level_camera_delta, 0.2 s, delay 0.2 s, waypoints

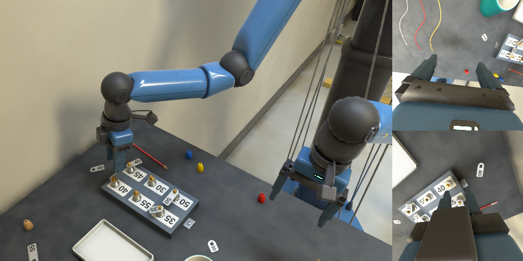R -212 667 604, -17 98 -9, -52 -1 85, 36. L 208 575 400, -21 98 -6, -85 -15 50, 94. Camera 1602, 0 68 73, 100 0 0

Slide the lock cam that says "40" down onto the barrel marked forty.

R464500526505512489500 L499500500
